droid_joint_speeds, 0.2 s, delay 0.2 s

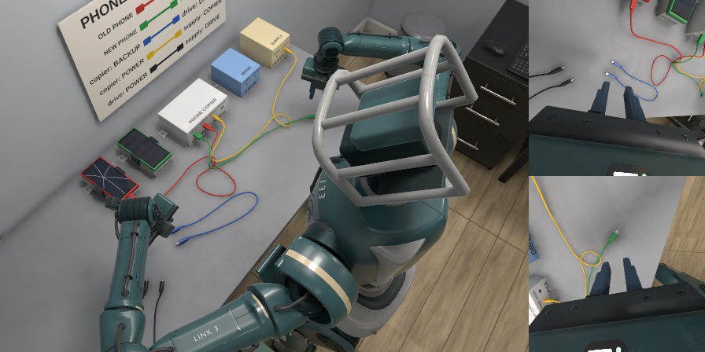R joints 43 78 -42 122 83 -96 112, 357 -357 135, 0 -1 -100, -96 -30 0, 24. L joints 112 68 -117 120 99 -62 50, 411 237 157, 14 -29 -94, 1 -95 30, 27. Torso joints 436. Base. Camera -4 475 1122, 27 -44 -85, -80 -60 5

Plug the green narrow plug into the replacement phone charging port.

[-0.08, -0.10, -0.07, -0.08, -0.22, -0.02, 0.64, 0.79, 0.00, 0.00, 0.00, 0.00, 0.00, 0.00, 0.01, 0.75, 0.000, 0.000, 0.000, 0.00]
